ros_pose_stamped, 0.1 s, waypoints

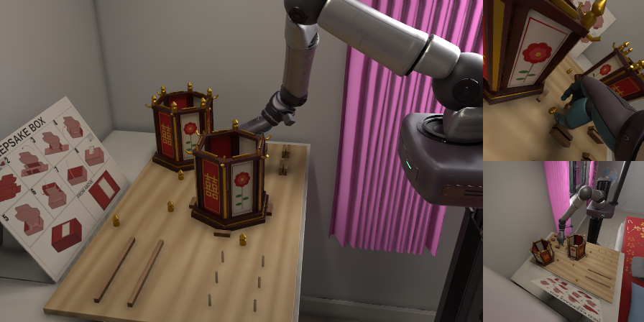R 524 -230 72, 9 3 -100, 97 23 10, 17, tips 15 24 124, 15 70 125, 6 43 74, -10 40 66, -21 39 59. Base. Camera 382 906 696, 12 -87 -48, -99 -13 0
pose: {position: {x: 0.5237, y: -0.2304, z: 0.0720}, orientation: {x: 0.619, y: 0.784, z: 0.040, w: 0.028}}
gripper: {position: 0.0172}
thumb: {thumb_x: 0.0149, thumb_y: 0.0241, thumb_z: 0.1244}
index: {index_x: 0.0153, index_y: 0.0695, index_z: 0.1253}
middle: {middle_x: 0.0058, middle_y: 0.0431, middle_z: 0.0737}
ring: {ring_x: -0.0097, ring_y: 0.0403, ring_z: 0.0657}
little: {little_x: -0.0214, little_y: 0.0389, little_z: 0.0594}
base: {forward: 0.0000, left: 0.0000, turn_left: 0.000}

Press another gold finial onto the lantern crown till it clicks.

pose: {position: {x: 0.5240, y: -0.2304, z: 0.0699}, orientation: {x: 0.620, y: 0.783, z: 0.039, w: 0.029}}
gripper: {position: 0.0171}
thumb: {thumb_x: 0.0151, thumb_y: 0.0237, thumb_z: 0.1246}
index: {index_x: 0.0154, index_y: 0.0700, index_z: 0.1259}
middle: {middle_x: 0.0066, middle_y: 0.0434, middle_z: 0.0734}
ring: {ring_x: -0.0097, ring_y: 0.0403, ring_z: 0.0652}
little: {little_x: -0.0206, little_y: 0.0390, little_z: 0.0587}
base: {forward: -0.0007, left: -0.0006, turn_left: 0.000}
